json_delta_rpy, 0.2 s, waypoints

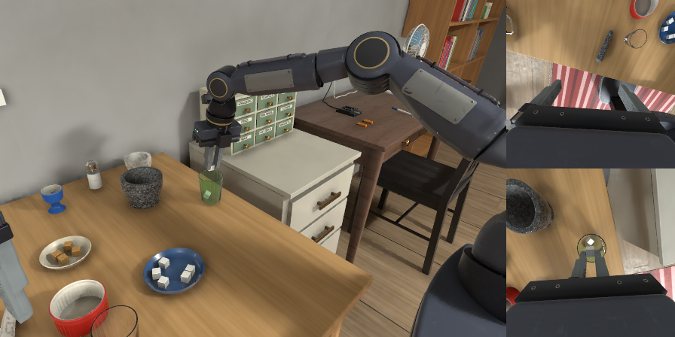R 727 -201 124, 20 0 -98, -38 -92 -8, 15. L 461 399 320, 0 0 -100, 0 -100 0, 110. Base. Camera 232 383 529, 47 -74 -48, -83 -55 4

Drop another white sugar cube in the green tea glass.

{"right": {"position": {"x": 0.7, "y": -1.0, "z": -6.0}, "rotation": {"roll": -0.4, "pitch": -0.6, "yaw": 0.0}, "grip": 0.10}, "left": {"position": {"x": -0.1, "y": 0.1, "z": 0.0}}, "base": {"forward": 0.1, "left": 0.0, "turn_left": 0.0}}
